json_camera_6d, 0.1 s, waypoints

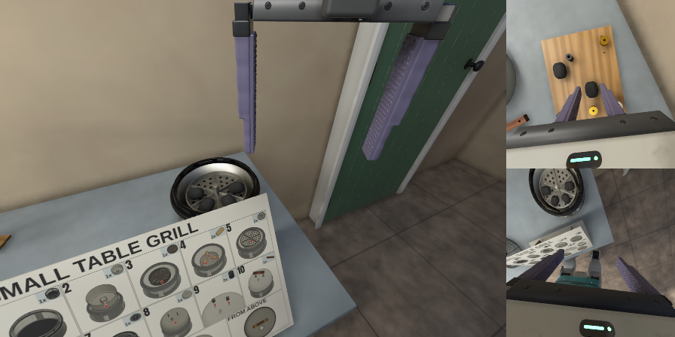R 66 -30 248, 0 77 63, 99 6 -8, 128. L -789 209 501, -28 76 59, -10 -63 77, 46. Base. Camera 553, 0 -77 -63
{"right": {"position": [0.066, -0.030, 0.248], "rotation": [0.101, -0.631, 0.769, 0.995, 0.064, -0.078], "gripper": 0.128}, "left": {"position": [-0.789, 0.209, 0.501], "rotation": [-0.956, -0.153, -0.250, -0.100, -0.629, 0.771], "gripper": 0.046}, "base": [0.000, 0.000, 0.000]}

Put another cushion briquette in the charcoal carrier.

{"right": {"position": [0.066, -0.030, 0.248], "rotation": [0.101, -0.631, 0.769, 0.995, 0.064, -0.078], "gripper": 0.128}, "left": {"position": [-0.789, 0.209, 0.501], "rotation": [-0.957, -0.165, -0.239, -0.084, -0.629, 0.773], "gripper": 0.046}, "base": [0.000, 0.000, 0.000]}
